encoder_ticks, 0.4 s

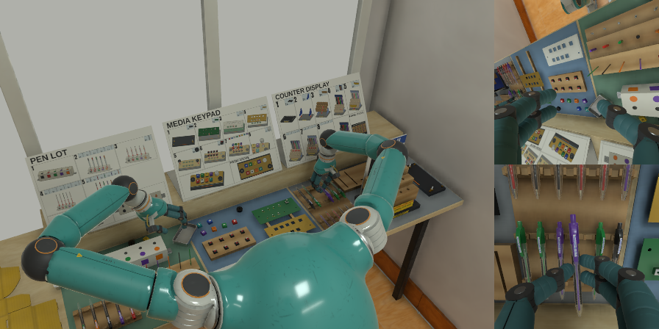R joints 87 78 -94 73 105 -65 -83, 525 -470 60, 3 1 -100, -6 100 0, 6, tips 0 -12 145, 12 11 146, -12 11 146. L joints 109 85 -91 117 125 -56 -65, 422 160 235, 1 -50 -86, 34 82 -47, 50, tips 0 34 145, 12 -33 147, -12 -32 146. Torso joints 461. Base. Camera -542 394 1259, 69 -35 -63, -45 -89 0
3039,2933,980,2879,3243,1308,1105,6,0,-12,145,12,11,146,-12,11,146,3287,3011,1015,3376,3470,1407,1310,50,0,34,145,12,-33,147,-12,-32,146,461,0,0,2048

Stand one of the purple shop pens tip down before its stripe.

3083,3189,987,3229,3010,1363,1007,0,0,-3,142,12,5,144,-12,4,143,3286,3011,1015,3375,3470,1407,1310,50,0,34,145,12,-32,146,-12,-33,146,461,0,0,2048
